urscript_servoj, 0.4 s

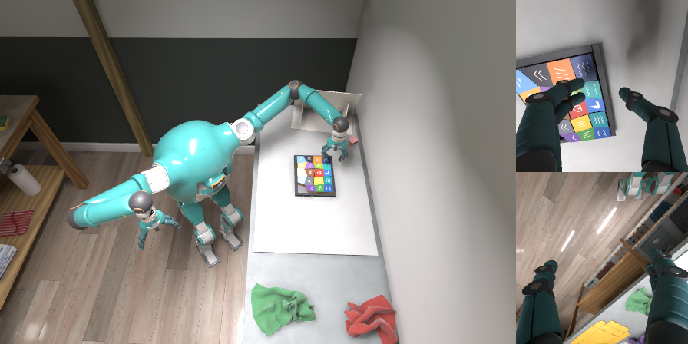R joints 155 106 -88 118 126 -115 -39, 333 -341 260, 0 0 -100, 0 100 0, 126, tips 0 -75 146, 12 74 147, -12 74 147. L joints 100 117 -76 98 -73 87 40, 400 548 89, 0 1 -100, 82 58 1, 49, tips 0 33 145, 12 -33 147, -12 -32 146. Torso joints 389. Base. Camera 1027 -385 1412, -48 36 -80, 62 79 -2
servoj([2.7127, 1.8491, -1.5375, 2.0552, 2.2062, -2.0061, -0.6855]) # right
rq_move(0) # right
set_thumb([0.000, -0.075, 0.146]) # right
set_index([0.012, 0.074, 0.147]) # right
set_middle([-0.012, 0.074, 0.147]) # right
servoj([1.7463, 2.0490, -1.3321, 1.7087, -1.2664, 1.5234, 0.7012]) # left
rq_move(156) # left
set_thumb([0.000, 0.033, 0.145]) # left
set_index([0.012, -0.033, 0.147]) # left
set_middle([-0.012, -0.032, 0.146]) # left
set_torso([0.389])
set_base([0.000, 0.000, 0.0000])

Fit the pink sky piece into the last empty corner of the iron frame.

servoj([1.6751, 2.0305, -1.3162, 1.5123, -1.2595, 1.5302, 1.1428]) # left
rq_move(155) # left
set_thumb([0.000, 0.034, 0.145]) # left
set_index([0.012, -0.032, 0.147]) # left
set_middle([-0.012, -0.033, 0.146]) # left
